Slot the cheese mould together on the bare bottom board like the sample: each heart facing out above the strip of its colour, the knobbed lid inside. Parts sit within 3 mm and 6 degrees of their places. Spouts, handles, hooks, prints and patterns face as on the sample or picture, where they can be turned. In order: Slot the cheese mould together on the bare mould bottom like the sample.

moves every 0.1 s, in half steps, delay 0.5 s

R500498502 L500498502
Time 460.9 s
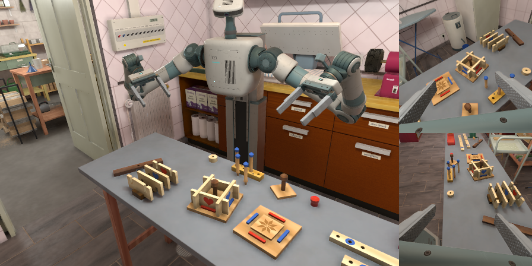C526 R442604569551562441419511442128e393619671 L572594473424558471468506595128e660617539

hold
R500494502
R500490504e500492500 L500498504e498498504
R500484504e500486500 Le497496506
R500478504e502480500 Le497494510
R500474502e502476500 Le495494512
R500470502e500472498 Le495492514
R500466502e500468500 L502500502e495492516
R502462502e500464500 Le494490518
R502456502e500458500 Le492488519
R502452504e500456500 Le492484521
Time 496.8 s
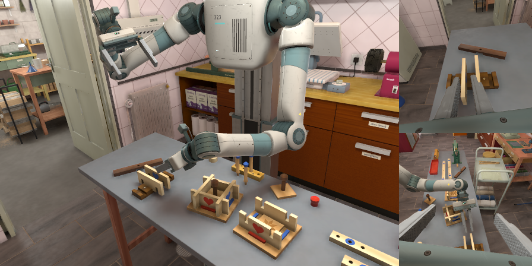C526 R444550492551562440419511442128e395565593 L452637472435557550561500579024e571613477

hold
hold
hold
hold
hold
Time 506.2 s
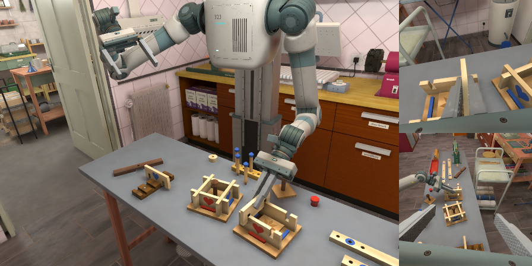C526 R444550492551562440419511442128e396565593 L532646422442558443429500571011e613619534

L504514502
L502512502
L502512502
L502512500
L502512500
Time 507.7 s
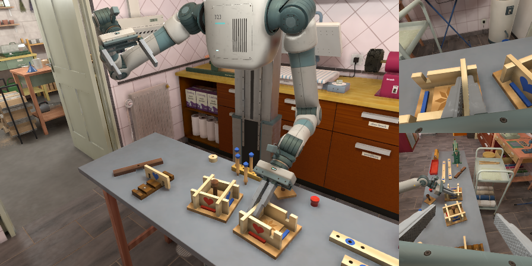C526 R444550492551562440419511442128e396565593 L532655422442558443429500571011e613618534

L502502500
L502502500500500500513
hold
L502498500
hold
L502496502
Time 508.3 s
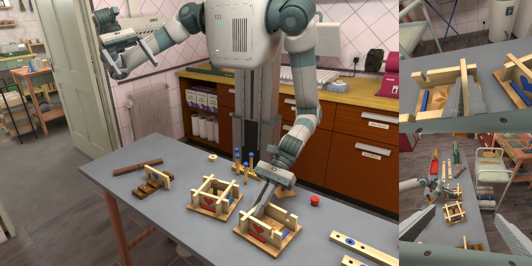C526 R444550492551562440419511442128e396565593 L532655422442558442429500571011e613618535

hold
hold
L502488500
L502476500
L500454502
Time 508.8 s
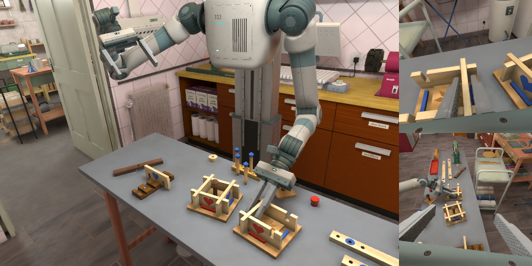C526 R444550492551562440419511442128e396565593 L532655422442558442429500571024e613618535

L495438506500502500500
L476422518500512502500
L453418534498524502500
L427430551495536506500
L412448562493542507500
L403470569493546513500
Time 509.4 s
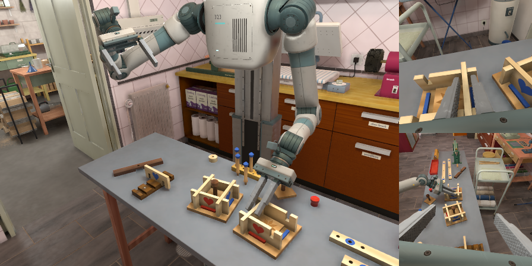C526 R444550492551562440419511442128e396565593 L532651422442558442429500571024e613618535

L403482571493548515500
L405490571494548518500
L405492571494548518500
L405494571494548518500
L407494574496548516500
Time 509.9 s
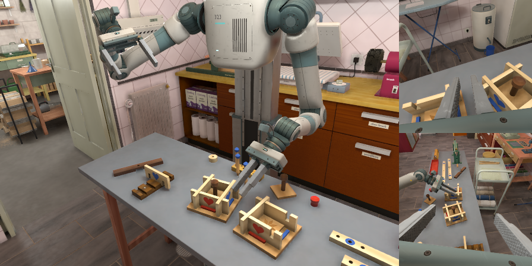C526 R444550492551562440419511442128e396565593 L519637431430555454445501583024e616618529

L407496574499548512500
L406496576499548506500
L406498576500550500500
L408500578500550496500
L412502576499550490500
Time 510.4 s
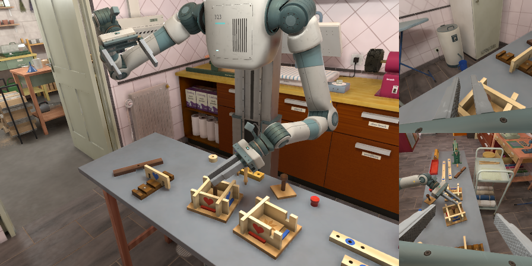C526 R444550492551562440419511442128e396565593 L497635447412543481479500598024e621617513

L415502574497548486500
L417502570496548484500
L419502569496546482500
L421506569494546483500
L423508567492546483500e377482440
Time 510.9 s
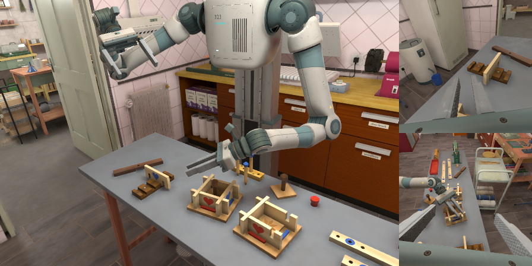C526 R444550492551562440419511442128e396565593 L477635463410543513514500599024e612617495

L426514565493544487500
L432518560495540489500
L443528551497534494500
L456534538496528498500
L473534526498518500500
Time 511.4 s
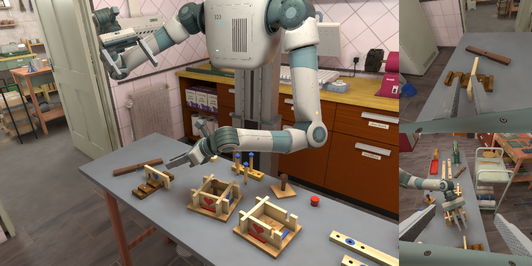C526 R444550492551562440419511442128e396565593 L461636476423553536543500590024e594615481

L487530513
hold
L502508500
hold
hold
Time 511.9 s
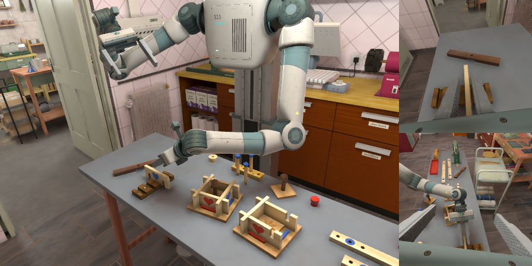C526 R444550492551562440419512442128e396565593 L447642487439558553566500575024e570611474

hold
hold
hold
hold
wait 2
L502504502
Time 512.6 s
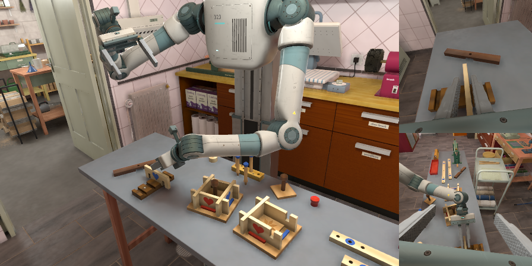C526 R444550492551562440419511442128e396565593 L447645488439558554567500575024e569611474

L500510504
L495524508
L491534511
L487540515
L484538517
L486532517
L491526513
L493518509e483502512
L497510506e485502511
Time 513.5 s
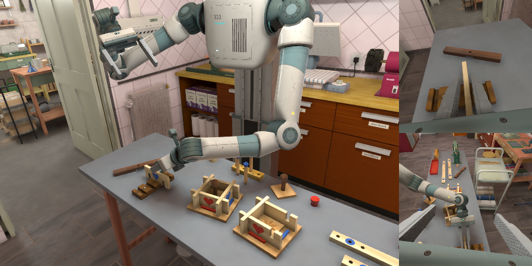C526 R444550492551562440419511442128e396565593 L445650489439558554567500575024e568612476

L500504504
hold
L502498500
hold
L502498500500500500476
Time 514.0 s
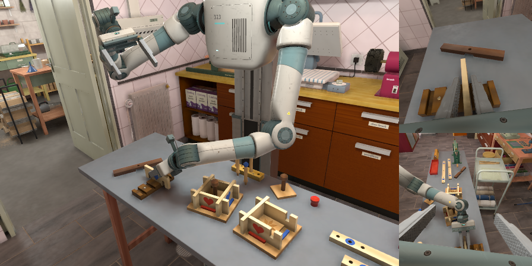C526 R444550492551562440419511442128e396565593 L442656492439558554567500575024e566612478

L502498500
hold
hold
hold
hold
L502488500
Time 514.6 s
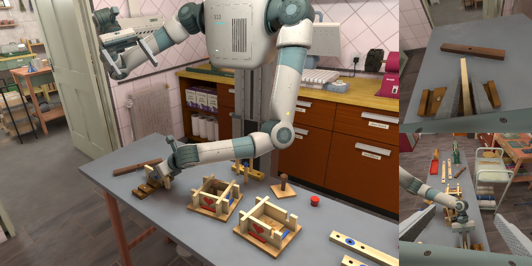C526 R444550492551562440419511442128e396565593 L442656492439558554567500575012e565613480

L502474500
L504454498
L508436497500498500500
L517416488500494500500
L528402479500488500500e532498481
L550402461500480500500e556504483
L572412445502472502500e579508491
L591434428502464502500
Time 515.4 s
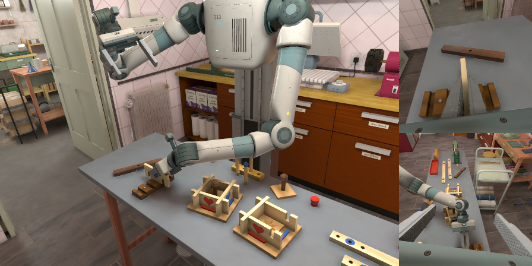C526 R444550492551562440419512442128e396565593 L442652492439559554566500575011e566612478

L600454417502458502500
L607474414500456500500
L607488412500454500500e618506529
L609496410500454500500e615504537
L609498410500454502500e610500543
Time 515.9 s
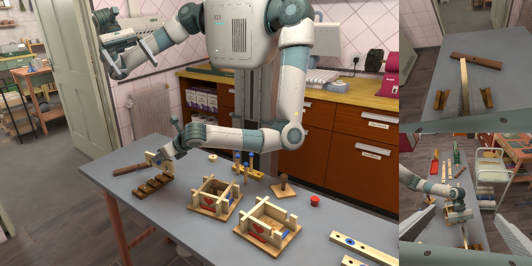C526 R444550492551562440419512442128e395565593 L451633485433559545556500583011e579613475

L613500410500454500500e606496544
L613498410500454500500e600492546
L613500408500454500500e592492549
L613500408500454500500
L613500408500454500500
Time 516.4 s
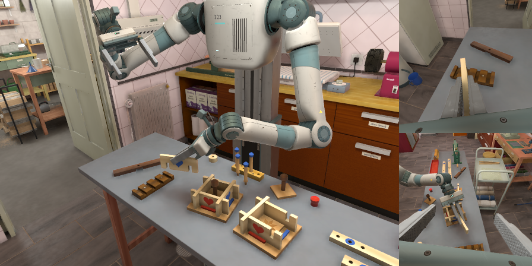C526 R444550492551562440419511442128e396565593 L470629468423559524530500595011e599614479

L615500408500454500500
L615500408498454500500
L617500411498454500500
L617500411498452500500
L617500411500452500500
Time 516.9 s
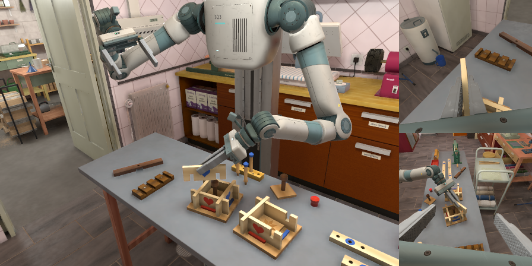C526 R444550492551562440419511442128e396565593 L493629449419558498498500600011e621612488

L617504411500452500500
L617508413500454500500
L608518418500458500500
L597526429500462500500
L578534445500470498500
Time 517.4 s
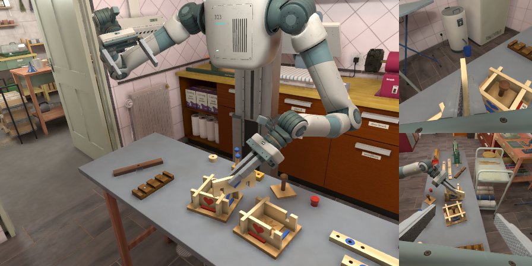C526 R444550492551562440419511442128e396565593 L520629428425558469462500593011e635609502

L558540461500476498500
L535536475
L519532488500492500500
hold
L504510500
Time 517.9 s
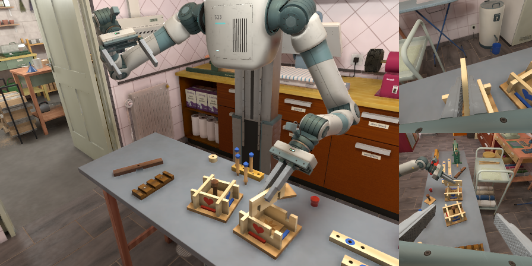C526 R444550492551562440419511442128e396565593 L542632410437558448436499577011e637610510

hold
hold
hold
hold
hold
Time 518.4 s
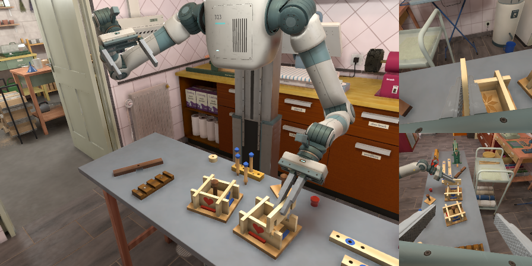C526 R444550492551562440419511442128e396565593 L548639406442559443430499571011e635611513

L500498502
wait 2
L500500502
L500502504
L502506504
L502510502
L502512502
L502514502
L502514502
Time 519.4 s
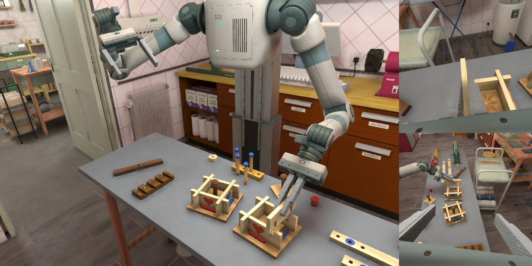C526 R444550492551562440419511442128e396565593 L548639406442559443430499571011e635611513

L502514502
L502512502
L502512502
L502514502
L502514500
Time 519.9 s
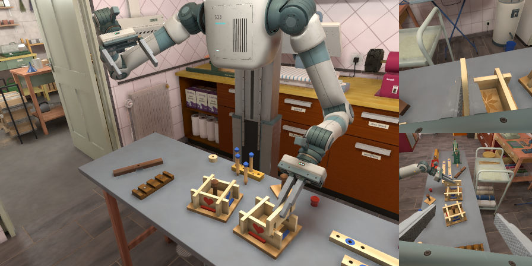C526 R444550492551562440419511442128e396565593 L548641406442559443430500571011e635611514

L502514500
L502512500
L500512502
L502512502
L502514502
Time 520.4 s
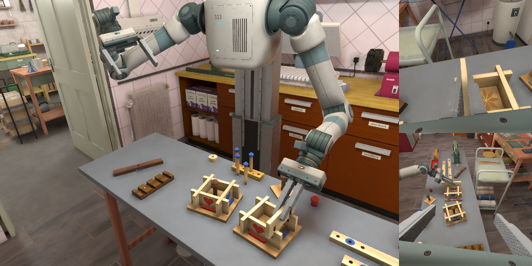C526 R444550492551562440419511442128e396565593 L548645406442559443430499571011e635611515

L502514500
L502514500
L500512500
L502512502
L500512502
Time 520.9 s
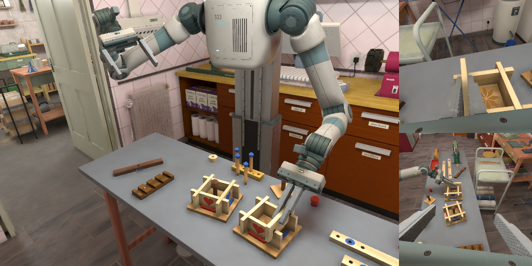C526 R444550492551562440419511442128e396565593 L548648406442559443430499571011e634612515

L502512502
L502512502
L502512502
L502514502
L502512500
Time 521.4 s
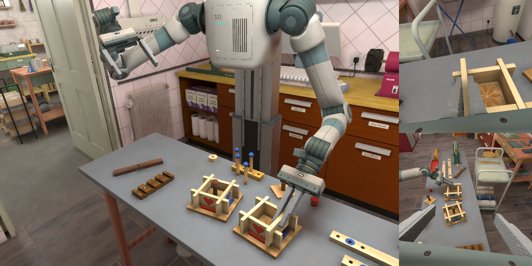C526 R444550492551562440419511442128e396565593 L548651406442559443430499571011e634612515

L502516502
L502498500
hold
hold
hold
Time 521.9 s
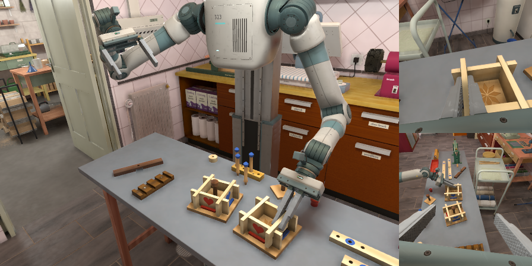C526 R444550492551562440419511442128e396565593 L548653406442558443430499571011e633612515

L502498502
hold
hold
hold
L504500500
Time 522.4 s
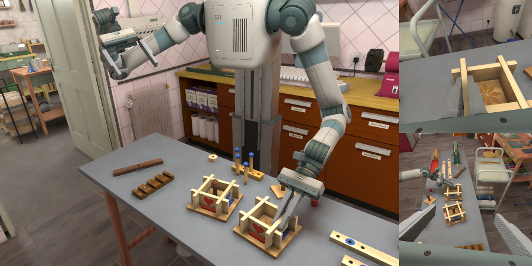C526 R444550491551562440419512442128e396565593 L548653406442559443430499571011e633612516

hold
L504502500
L502504500
L502508502
L500508502
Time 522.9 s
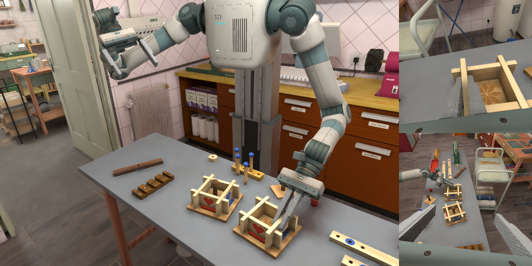C526 R444550492551562440419511442128e396565593 L548653406442559443430500571011e633612516

L500508502
hold
hold
hold
L500500502500500500513
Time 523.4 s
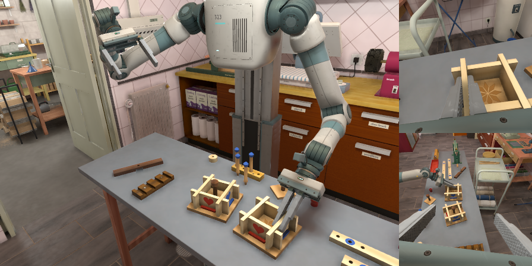C526 R444550492551562440419511442128e396565593 L548655406442559443430499571011e633612516

L500498502
hold
hold
hold
hold
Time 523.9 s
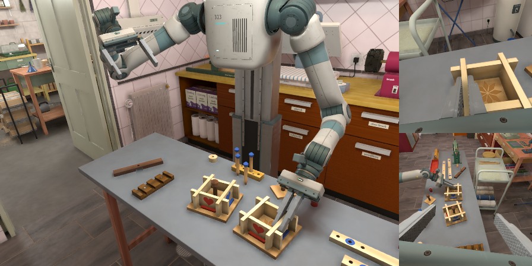C526 R444550492551562440419511442128e396565593 L548655406442558443430500571012e633612516

hold
L500490502
L500478502
L500460502
L501444506
L510430523500502500500
L518424544500506500500
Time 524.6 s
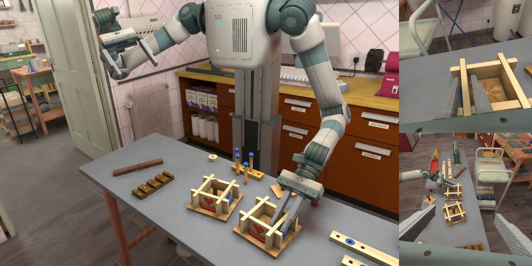C526 R444550492551562440419511442128e396565593 L548655406442558443430500571024e633612516

L531432575500512500500
L539446600502516498521
L545466619502518498500
L546478625502520498500e598426568
L546490627500520500500e598416572
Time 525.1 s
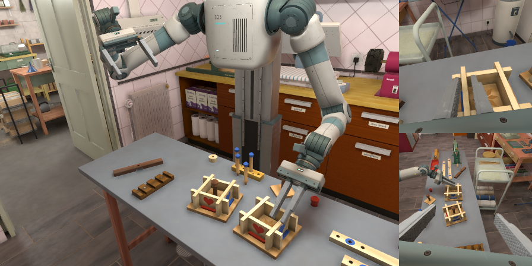C526 R444550492551562440419512442128e396565593 L549644409442559444430500572024e636611517

L548496627500520500500e596406567
L548502625500520500500e590400565
L547506623502518498500e583398556
L543508615502518498500e574400545
L538514604502516498500e563408532
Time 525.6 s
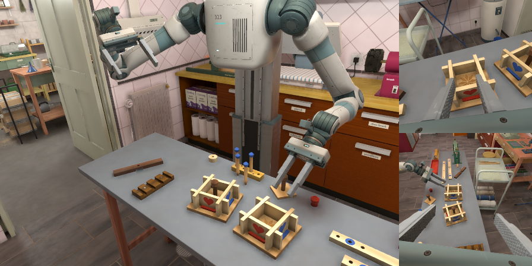C526 R444550492551562440419511442128e396565593 L557637430437560451439500579045e650602527

L532518583500514500500e550424519
L526522565500510500500e537442508
L516524542e522466498
L510522523e513482495
L505516513e505494494
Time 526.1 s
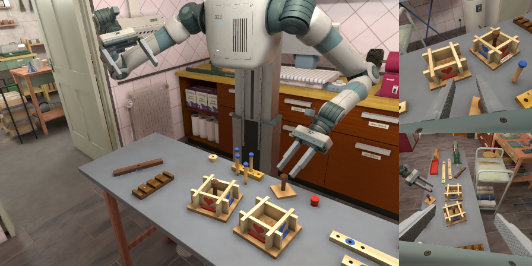C526 R444550492551562440419511442128e396565593 L567638457431561461451500587045e671578542

Le502498496
hold
hold
hold
L500504500
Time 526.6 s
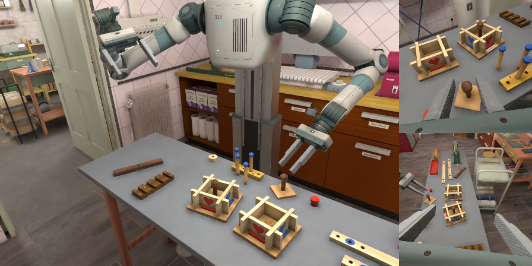C526 R444550492551562440419511442128e396565593 L570642466430561464454500589045e676570543

L496512498
L492526495
L487536493
L485540491
L483538490
L485532491
L487526493
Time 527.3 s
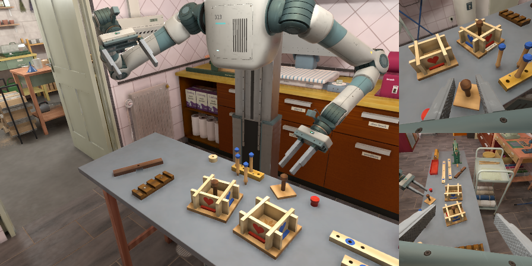C526 R444550492551562440419511442128e396565593 L570643466430561464455500589045e676570543

L490518495
L494512497
hold
hold
hold
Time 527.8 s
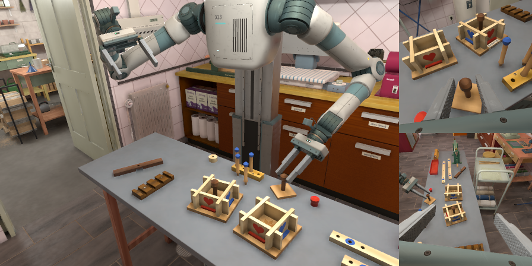C526 R444550492551562440419511442128e396565593 L567651464430561464454500589045e672577541

L500498502500502500460
L500498500500502500460
L500498500500500500474
L502500500500500500500
L502498502
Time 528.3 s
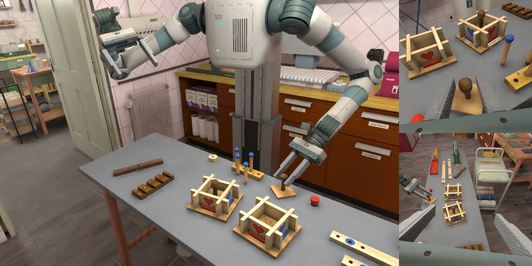C526 R444550492551562440419511442128e396565593 L565654463430561464454500589045e671579540

hold
hold
hold
L500490502
L500478502
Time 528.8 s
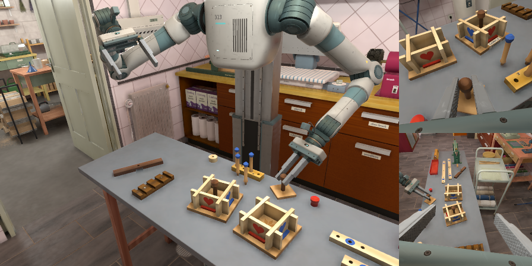C526 R444550492551562440419511442128e396565593 L565654463430561464455500589026e671579540

L502460502
L502442500
L498420496500502500500
L493404487500508500500
L483396472500518500500
L474398457500528502500e549456364
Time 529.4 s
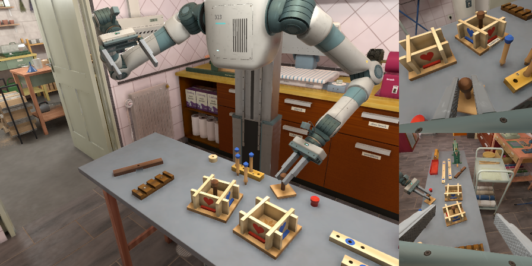C526 R444550492551562440419511442128e396565593 L565653463429561465455500589026e671579540

L465416442500536502500e548446312
L460440434500542502500e539432279
L456466430500546502500
L456482430500546500500
L460492430498546500500
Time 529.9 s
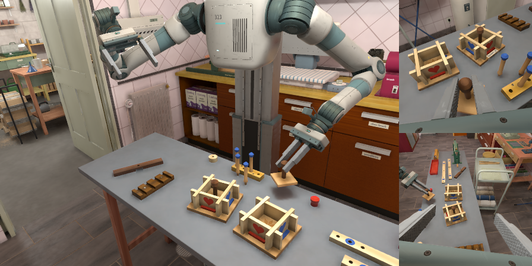C526 R444550492551562440419511442128e396565593 L564637461429562467458500591026e674575538

L462496432498544500500
L464498432498542500500
L464496434500542500500e432546415
L466498435500542500500e417582440
L464502434500544500500e401598444
